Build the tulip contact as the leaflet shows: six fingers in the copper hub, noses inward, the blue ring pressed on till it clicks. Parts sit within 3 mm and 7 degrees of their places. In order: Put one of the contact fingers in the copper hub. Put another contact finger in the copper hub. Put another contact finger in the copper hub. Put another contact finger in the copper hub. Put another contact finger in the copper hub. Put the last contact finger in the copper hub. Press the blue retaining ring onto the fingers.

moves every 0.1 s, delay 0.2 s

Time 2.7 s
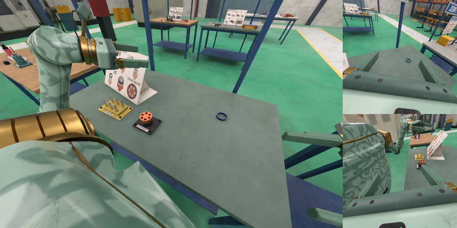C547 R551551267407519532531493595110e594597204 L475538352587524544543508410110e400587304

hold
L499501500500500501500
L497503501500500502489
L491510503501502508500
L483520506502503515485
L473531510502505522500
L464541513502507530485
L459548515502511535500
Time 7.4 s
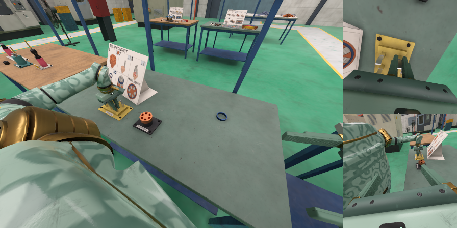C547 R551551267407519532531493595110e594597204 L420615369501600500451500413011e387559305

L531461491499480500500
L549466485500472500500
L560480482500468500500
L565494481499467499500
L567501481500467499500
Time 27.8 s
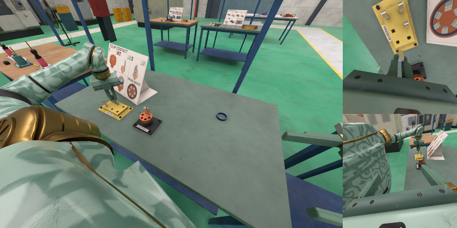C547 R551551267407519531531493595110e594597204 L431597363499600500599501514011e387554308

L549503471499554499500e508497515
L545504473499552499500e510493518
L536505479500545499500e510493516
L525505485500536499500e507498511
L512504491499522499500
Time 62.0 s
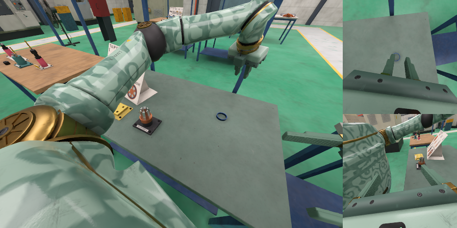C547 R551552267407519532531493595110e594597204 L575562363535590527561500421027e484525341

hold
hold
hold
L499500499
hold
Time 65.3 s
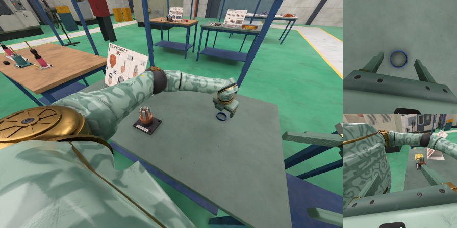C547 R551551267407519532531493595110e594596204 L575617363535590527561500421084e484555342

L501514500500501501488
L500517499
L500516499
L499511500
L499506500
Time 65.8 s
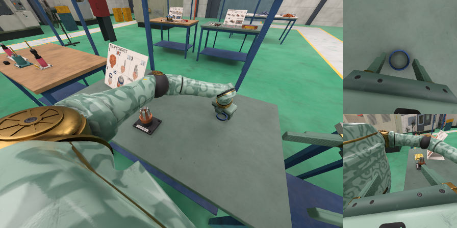C547 R551551267407519532531493595110e594596204 L575624363534590526560500420072e485559340

hold
hold
L500499500500500499460
L500499500500500499460
L499500499500500500460
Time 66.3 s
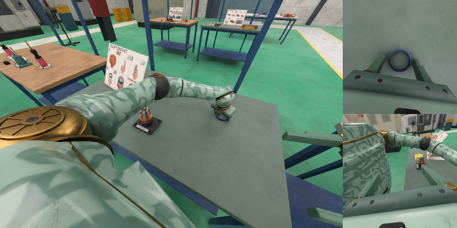C547 R551551267407519532531493595110e594596204 L575626363535590527560500420058e485560340

L499500499500500501490
L500500499500499500490
L500500500500500500490
hold
hold
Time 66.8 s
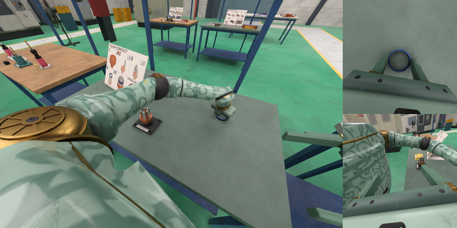C547 R551551267407519532531493595110e594596204 L575626363535590527560500420058e485560340

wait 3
L500496500
L499491500500499500500
L495484499500497500500
L488481498500495500500
L474482497500489500500
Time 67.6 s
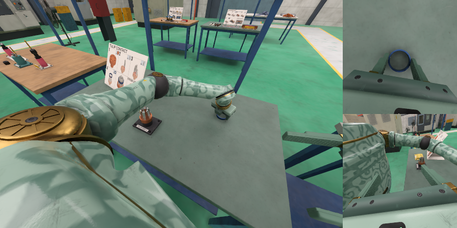C547 R551551267407518532531493595110e594596204 L573621363534590528563500422058e484558341

L460483497500482500500
L447482495500475500500
L437479494499471500500
L432476493499468501500
L430475493499467501500
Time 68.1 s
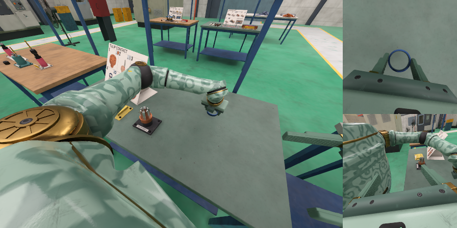C547 R551551267407518532531493595110e594596204 L550612361523589538586499450058e466550347

L431476492499467501500
L430475492499466501500
L430475491500466501500
L428476490500465501500
L429478490499466502500
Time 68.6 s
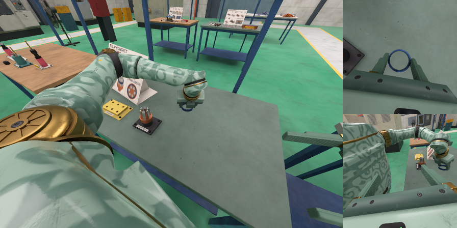C547 R551551267407518532531493595110e594596204 L512598357497590544599499510058e443541348

L429479490499466502500e455485487
L431485490499468501500e452489482
Re499500500 L434492489499470501500
L448504491499475501500
L467514494500482501500
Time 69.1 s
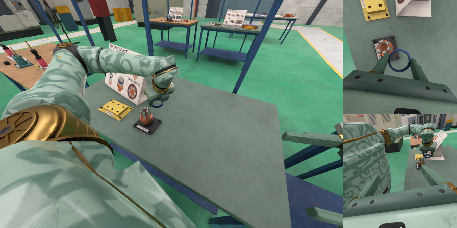C547 R551552267407519532531493595110e594596204 L472590352471590532573499568058e417537340

L483513497500489501500
L494507498500495501500
L498503499
L500501500500499500500
hold
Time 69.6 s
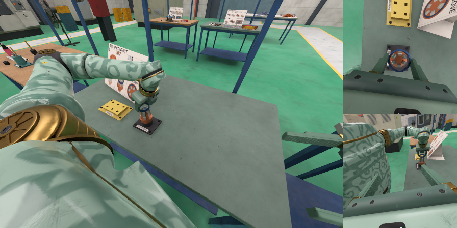C547 R551551267407519532531493595110e594597204 L465595351465590527562500578058e412540336

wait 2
L500499500
L500500501
L500502501
L500505501
L500509501
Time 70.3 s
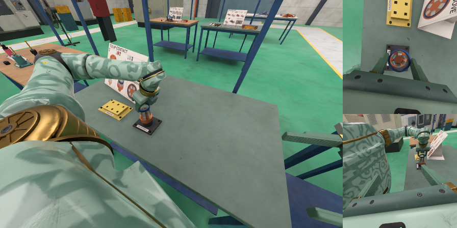C547 R551551267407519532531493595110e594597204 L465595351465590527562500579058e412540336

L500513500
L500514500
L500513499
L500511499
L500509499
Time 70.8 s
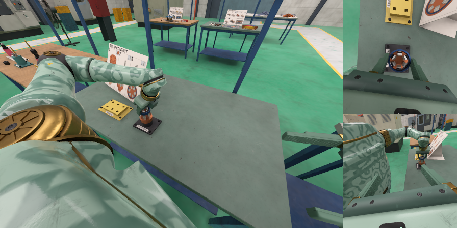C547 R551551267407519532531493595110e594597204 L465602351465590527562500579058e413542337

L500505499
L500502500
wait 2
L499503500
L499505500
L498507501
L497510501
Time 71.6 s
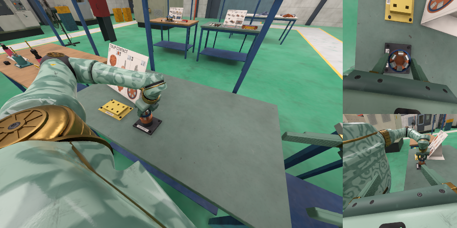C547 R551551267407519532531493595110e594597205 L465604351465590527562500579058e413542338

L497511502
L497511502
hold
hold
L498504501
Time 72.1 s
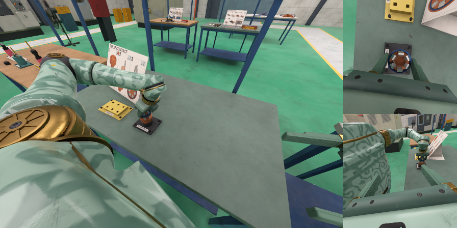C547 R551551267407518532531493595110e594597205 L465606352465590527561500579058e413543338

L498503501
L499501501
L499499500
L499497500
hold
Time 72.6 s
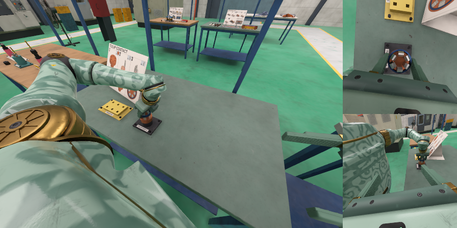C547 R551551267407519532531493595110e594597204 L465606351465590527562500579058e413543337

L500497500
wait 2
L500498500
L500499500500500500526
L500498500
L500496500
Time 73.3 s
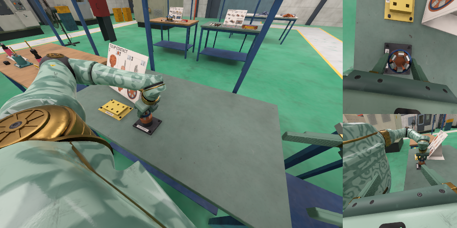C547 R551551267407519532531493595110e594597204 L465606352465590527562500579076e413543337

L499489499
L499481499
L496474501
L490472503
L481478507
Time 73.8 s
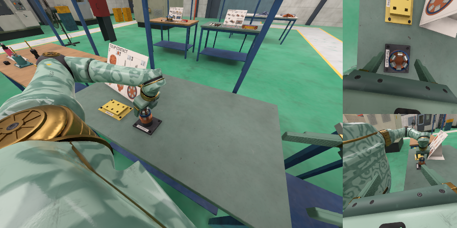C547 R551551267407519532531493595110e594597204 L464596352466590527562500578084e411541336

L474485510
L472488511
L467490514
L456494518
Re500501500 L451497519e471497467
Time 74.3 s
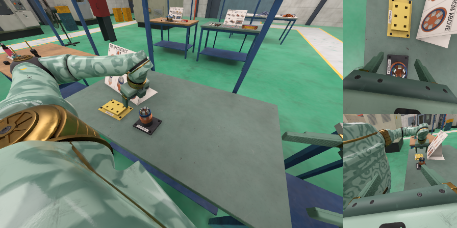C547 R551551267407518532531493595110e594597204 L451589358466590527562500578084e399542326

L461499514e481492475
L478499508501500501500e490493486
L492499504
hold
hold
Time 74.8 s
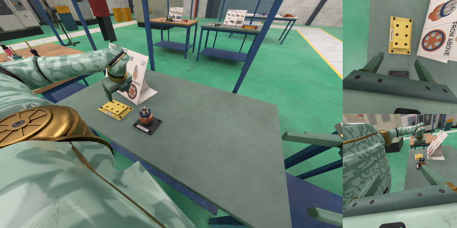C547 R551551267407519532531493595110e594597204 L434588365465590527562500578084e389540315

hold
hold
hold
L500500499
hold
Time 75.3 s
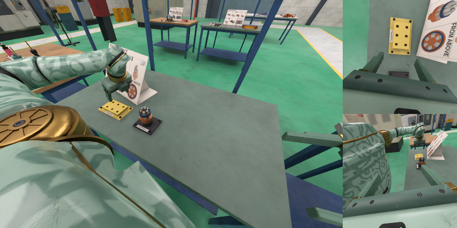C547 R551551267407519532531493595110e594597204 L434588365465590527562500579084e389540315

hold
hold
hold
hold
hold
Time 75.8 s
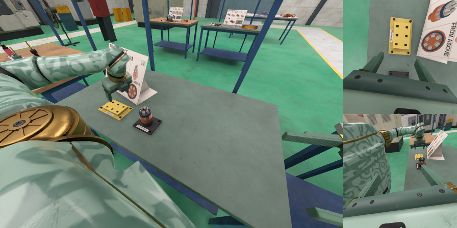C547 R551551267407519532531493595110e594597204 L434588364465590527562500579084e390540315

done
